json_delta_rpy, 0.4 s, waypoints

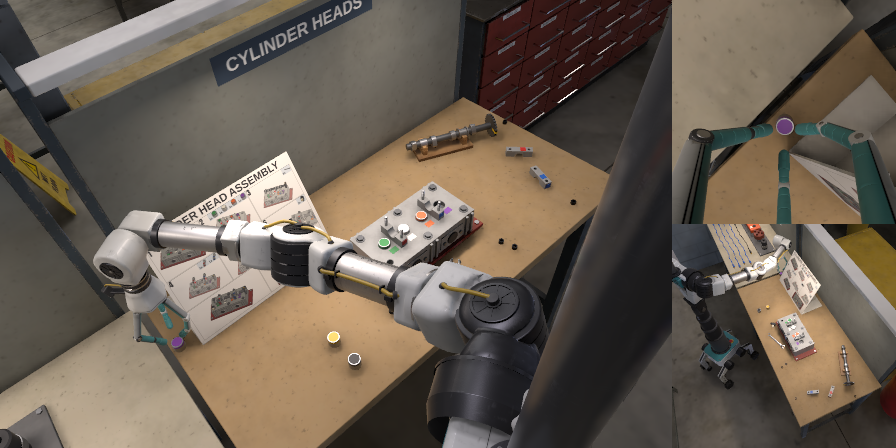R 730 -210 910, -1 1 -100, -24 -97 0, 34, tips 0 -23 199, 20 12 199, -20 12 199. Base. Camera 40 179 1952, 32 -58 -75, -92 -37 -10

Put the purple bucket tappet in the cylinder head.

{"arm": {"position": {"x": -0.5, "y": -1.9, "z": -3.9}, "rotation": {"roll": 0.0, "pitch": -0.3, "yaw": 0.0}, "thumb": {"thumb_x": 0.0, "thumb_y": 0.3, "thumb_z": 0.0}, "index": {"index_x": -0.4, "index_y": -0.7, "index_z": -0.1}, "middle": {"middle_x": -0.1, "middle_y": 0.1, "middle_z": 0.0}}, "base": {"forward": -0.1, "left": 0.1, "turn_left": 0.0}}
